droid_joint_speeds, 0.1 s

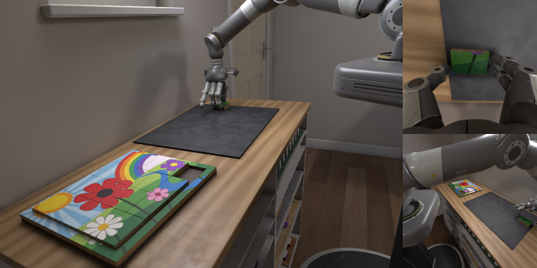R joints -4 68 10 53 -30 71 -128, 779 114 40, -2 1 -100, -52 85 2, 88, tips 0 -58 176, 30 54 178, 0 53 178, -30 125 157. Torso joints 844. Base. Camera -306 838 385, 81 -46 -36, -52 -85 -8

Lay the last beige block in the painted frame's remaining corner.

[0.00, 0.02, 0.00, -0.02, 0.00, 0.01, 0.00, 0.47, 0.000, 0.018, 0.000, 0.000, -0.016, 0.000, 0.000, -0.016, 0.000, 0.000, 0.000, 0.000, 0.000, 0.000, 0.000, 0.00]
